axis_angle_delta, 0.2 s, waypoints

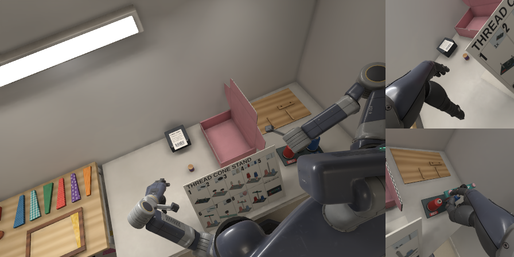R 335 -188 239, -4 8 -100, 50 -86 -9, 0, tips 33 78 94, 30 117 118, 5 40 64, -10 37 59, -22 37 55. L 400 382 217, 0 0 -100, -90 43 0, 96, tips 15 12 123, 21 -106 124, 4 -106 125, -13 -107 122, -28 -104 102. Base. Camera 17 249 1151, 56 -10 -82, -41 -89 -18

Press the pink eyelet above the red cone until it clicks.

right position: -0.2 0.0 -0.6; rotation: 0.68 0.73 -0.04 3.1; thumb: 0.0 0.0 0.0; index: -0.2 -1.1 0.4; middle: 0.0 0.0 0.0; ring: 0.0 0.0 0.0; little: 0.0 0.0 0.0
left position: 0.1 -0.1 0.0; rotation: 0.99 0.10 0.04 0.2
base: 0.0 0.0 0.0
